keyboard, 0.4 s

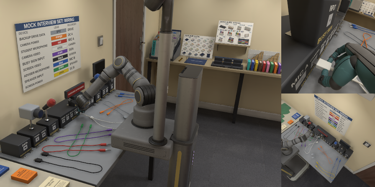R -369 774 1583, -45 87 19, 37 -1 93, 8, tips 14 24 90, 15 53 92, 6 37 53. Base. Camera 806, 1 36 93, 100 -4 0

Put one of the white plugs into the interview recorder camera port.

> a1 r1 w1 x8 thumb 2 5 -2 index 1 -5 -3
